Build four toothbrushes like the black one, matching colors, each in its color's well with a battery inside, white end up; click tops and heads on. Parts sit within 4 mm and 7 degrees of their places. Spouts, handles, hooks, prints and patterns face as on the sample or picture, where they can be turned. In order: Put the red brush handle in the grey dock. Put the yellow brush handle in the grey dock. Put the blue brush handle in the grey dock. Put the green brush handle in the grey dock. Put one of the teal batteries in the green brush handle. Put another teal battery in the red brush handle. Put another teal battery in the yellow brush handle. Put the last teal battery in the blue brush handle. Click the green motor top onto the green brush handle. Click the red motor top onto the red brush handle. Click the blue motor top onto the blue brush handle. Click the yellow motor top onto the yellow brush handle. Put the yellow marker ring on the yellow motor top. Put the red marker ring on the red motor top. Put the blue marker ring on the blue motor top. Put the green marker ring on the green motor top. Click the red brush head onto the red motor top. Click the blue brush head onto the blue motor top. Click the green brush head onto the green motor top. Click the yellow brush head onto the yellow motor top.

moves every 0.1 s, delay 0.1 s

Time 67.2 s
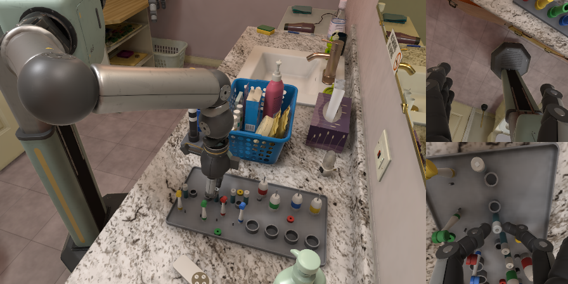C540 R505651385501600505533495594016t500483645i523602629m500516646r477601631e448551342 L451579527500600500506500400126t500576645i523426647m500426647r477426647e414509593

Rt500505500m500496500
Rt500501499m500497499
R499498500t500505498i500497503m500491496r500499500
R499491500t500508496i500494505m500485493r500496503
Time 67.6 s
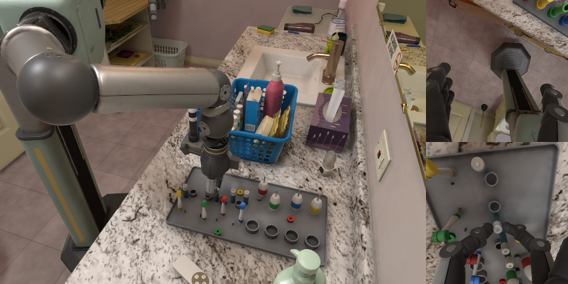C540 R505650385501600505533495594011t500486645i523602629m500514647r477601631e447551342 L451579527500600500506500400126t500576645i523426647m500426647r477426647e414509593

R499481501t500510496i500494505m500485493r500494505
R499468501t500510496i500494505m500485494r500495504
R499457501i500494505r500496503
R499450501i500493505
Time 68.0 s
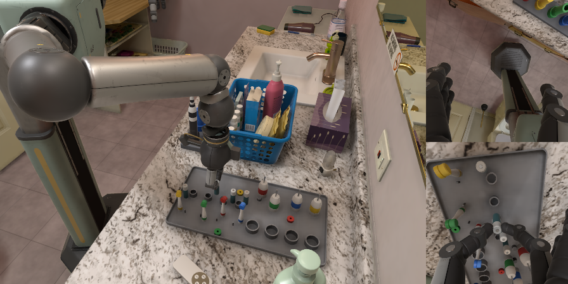C540 R505641385502600505533495594009t500486645i523596635m500513646r477593637e446548341 L451579527500600500506500400126t500576645i523426647m500426647r477426647e414509593

R499447501r500497502
R500446502e496471507
R500447505i500496503e496461512
R498454514i500495503r500499501e498461516
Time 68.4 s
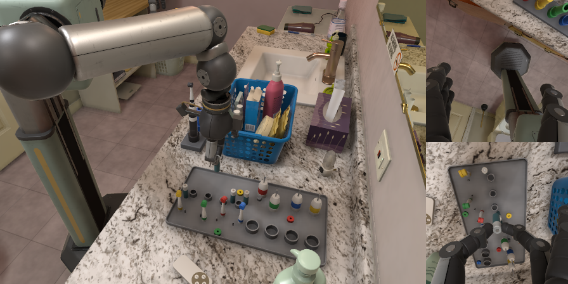C540 R505618385502600505533494594009t500486645i523589640m500513646r477589640e442540342 L451579527500600500506500400126t500576645i523426647m500426647r477426647e414509593

R496463523i500497502r500498501e502467518
R495476535e508475520
R495488544i500499500r500500499e515483521
R494498550e520488522
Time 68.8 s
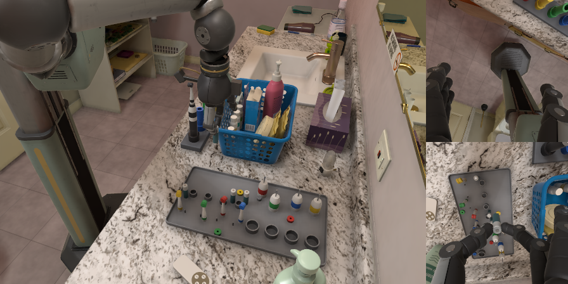C540 R503605397502600505533495594009t500486645i523586642m500513646r477584643e442526348 L451579527500600500506500400126t500576645i523426647m500426647r477426647e414509593

R494503552500499500500e522490524
R494506552500496500500i500497501r500505497e523492526
R494506552500492500500i500496502e524493529
R493506552501488500500e524493532
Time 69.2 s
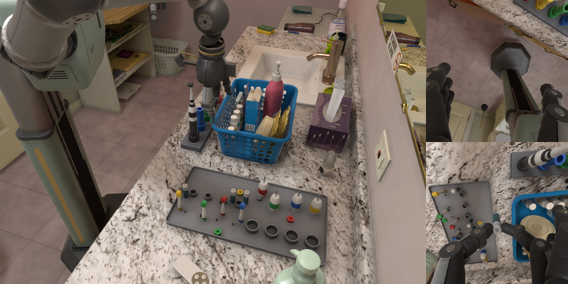C540 R501606419501600504529496596009t500486645i523583643m500513646r477585642e451521359 L451579527500600500506500400126t500576645i523426647m500426647r477426647e414509593

R493506552501484500500i500496502e523493534
R494506552501482500500e522494537
R495505552501481500500
R494506551501480500500
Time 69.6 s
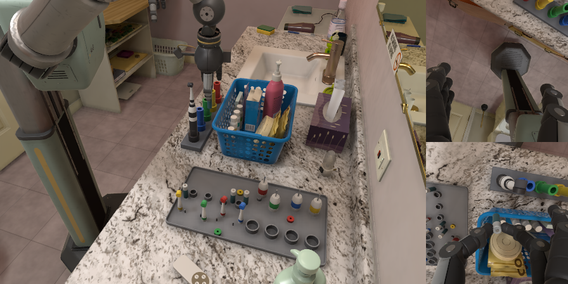C540 R499609442500600504505496600009t500486645i523579645m500513646r477588640e461518374 L451579527500600500506500400126t500576645i523426647m500426647r477426647e414509593

R494506551500481499500
R494507551501482499500
R494510549501483500500
R495517543501486500500
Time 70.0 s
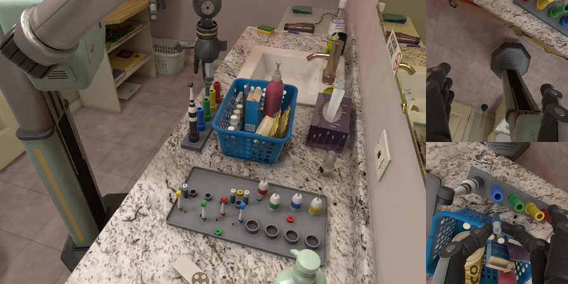C540 R497613465499600504477496597009t500486645i523579645m500513646r477589640e469517392 L451579528500600500506500400126t500576645i523426647m500426647r477426647e414509593

R496523535501489500500
R497523520
R498519508500498499500
R499510500
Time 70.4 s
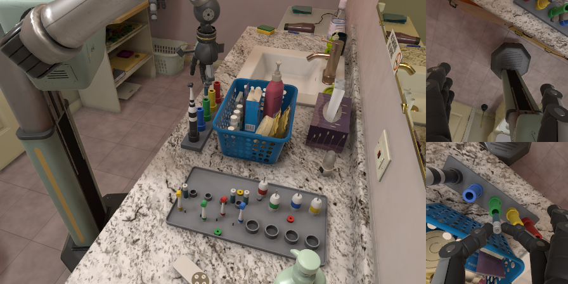C540 R495622478498600504465495593009t500486645i523578645m500513646r477589640e475522406 L451579528500600500506500400126t500576645i523426647m500426647r477426647e414509593

R498503498501500500500
hold
R499499499
hold
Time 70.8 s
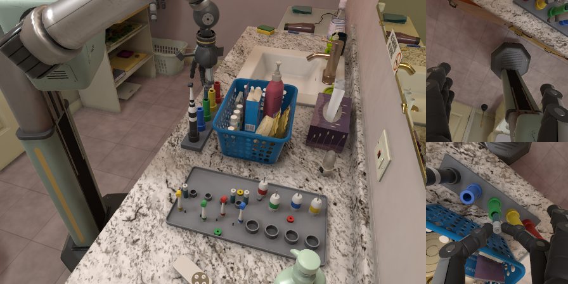C540 R495624478498600505464495593009t500486645i523578645m500513646r477589640e476524407 L451579528500600500506500400126t500576645i523426647m500426647r477426647e414509593

hold
R499499498
R499499497
hold
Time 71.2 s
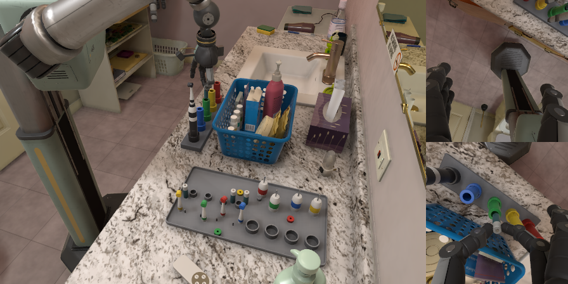C540 R495624478498600505464495593009t500486645i523578645m500513646r477589640e476524407 L451579528500600500506500400126t500576645i523426647m500426647r477426647e414509593

hold
hold
R499501499
R499503499500500499500
R498504499
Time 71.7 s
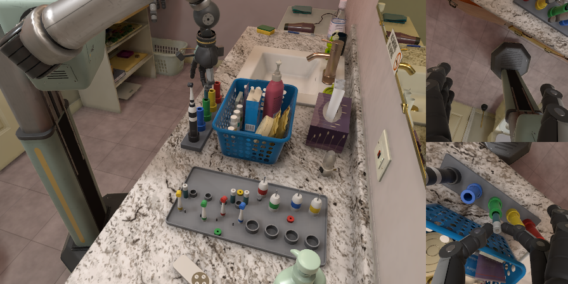C540 R495624478498600505464495593009t500486645i523578645m500513646r477589640e477524406 L451579528500600500506500400126t500576645i523426647m500426647r477426647e414509593

R498505499
R499507499
R499510499
R499512499
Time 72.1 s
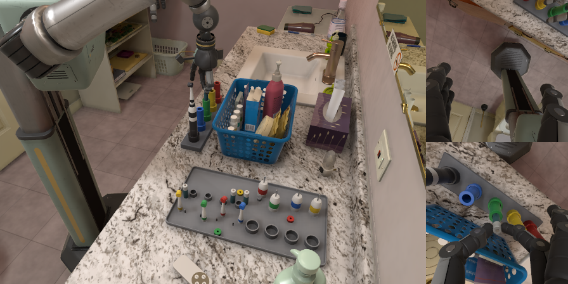C540 R495627478499600505464495593009t500486645i523578645m500513646r477589640e477526407 L451579528500600500506500400126t500576645i523426647m500426647r477426647e414509593

R499512498
R499512498
R499511499e502504504
R499506499e501501503
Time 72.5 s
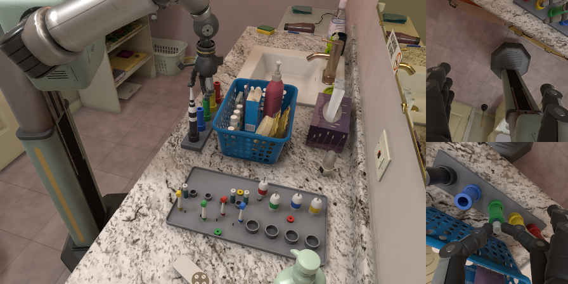C540 R495632478498600505464495593009t500486645i523578645m500513646r477589640e479529407 L451579528500600500506500400126t500576645i523426647m500426647r477426647e414509593

hold
hold
hold
R499500499t500505498m500493497
Rt500501500m500499500
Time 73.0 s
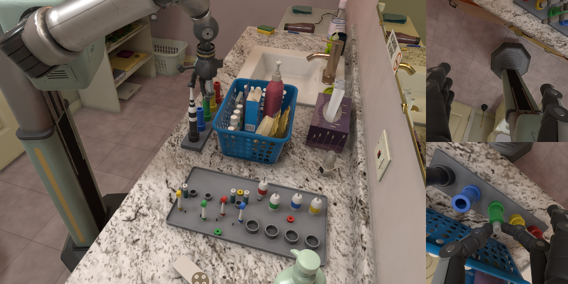C540 R495634478499600505464495593009t500486645i523578645m500513646r477589640e479529408 L451579528500600500506500400126t500576645i523426647m500426647r477426647e414509594

Rt500499500m500501500
Rt500499500
Rt500499500m500500499
Rt500499500m500501500
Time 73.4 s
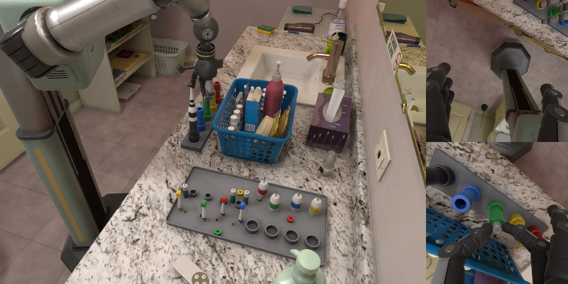C540 R495634478499600505464495593012t500485645i523578645m500515646r477589640e479529408 L451579528500600500506500400126t500576645i523426647m500426647r477426647e414509594

Rt500494500i500502499m500505500r500501499
Rt500494500i500513493m500505500r500507495
R499498499i500516490r500509493
R499496499i500516489r500508494
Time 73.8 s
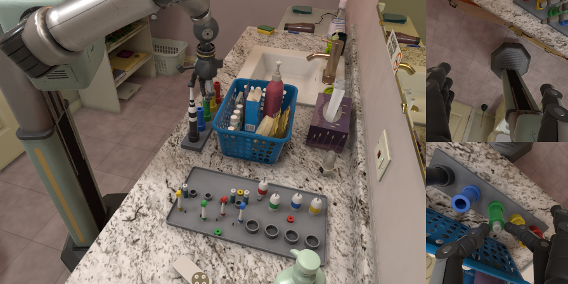C540 R495634478499600505464495593021t500480645i523586642m500519646r477590639e479529408 L451579528500600500506500400126t500576645i523426647m500426647r477426647e414509594

R499490499i500512491
R499482499i500508494r500510492
R499467498i500505496
R500455496i500503497
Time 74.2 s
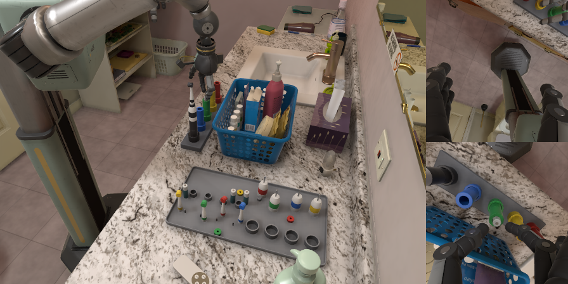C540 R495629478499600505464495593024t500478645i523600631m500520646r477597634e478527407 L451579528500600500506500400126t500576645i523426647m500426647r477426647e414509594

R502454488
R506460478e483478481
R510471464
R513483452
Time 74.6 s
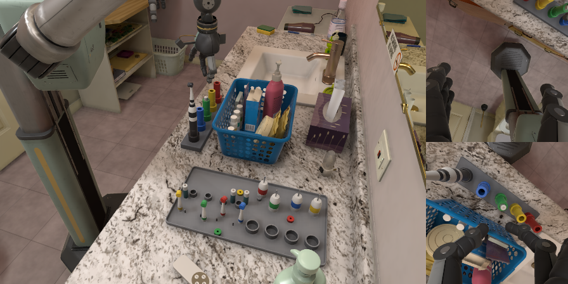C540 R497610471499600505464495593024t500478645i523602629m500520646r477602630e472517401 L451579528500600500506500400126t500576645i523426647m500426647r477426647e414509594

R516495444
R518500440e488502462
R518502439e486503464
R518502438e486505465
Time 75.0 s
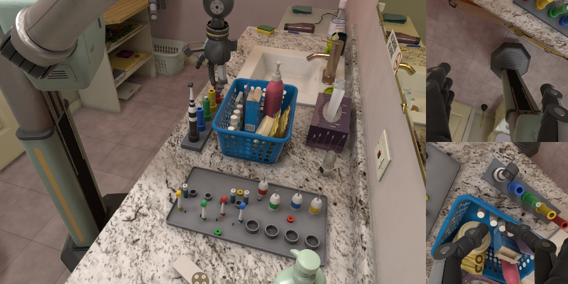C540 R505608447499600505464495593024t500478645i523602629m500520646r477602630e466516384 L451579527500600500506500400126t500576645i523426647m500426647r477426647e414509594

R517503438e486507469
R518503438e487507473
R518503438e488507477
R518503438500500500500e490506481
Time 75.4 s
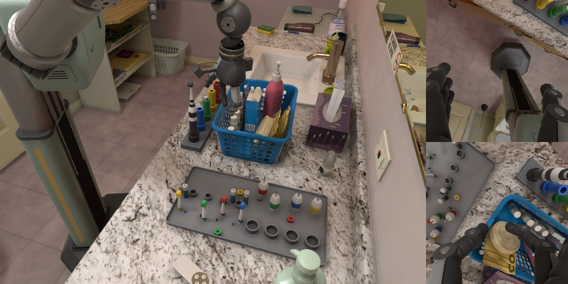C540 R513610420499600505464495593024t500478645i523602629m500520646r477602630e459519369 L451579527500600500506500400126t500576645i523426647m500426647r477426647e414509594

R518504439
R518506441
R515514450
R512524459e506522489
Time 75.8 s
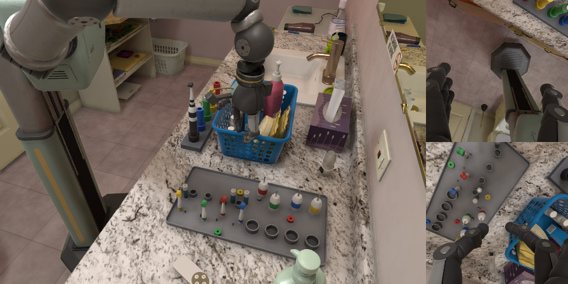C540 R522612393498600506464494593024t500478645i523602629m500520646r477602630e455523361 L451579527500600500506500400126t500576645i523426647m500426647r477426647e414509594

R507538472e510531488
R504549484e511536489
R501553493e512538492
R499549498e510535494
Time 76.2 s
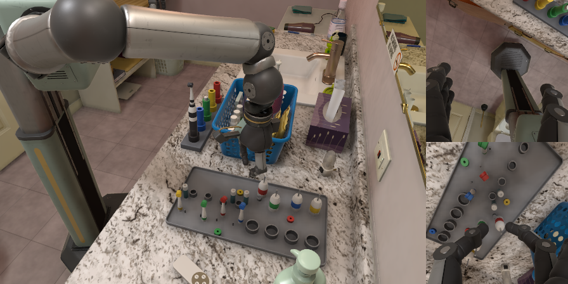C540 R525630382498600505464495593024t500478645i523602629m500520646r477602630e458535356 L451579527500600500506500400126t500576645i523426647m500426647r477426647e414509594

R498536501e507528496
R498524501e505519498
R499510501
hold
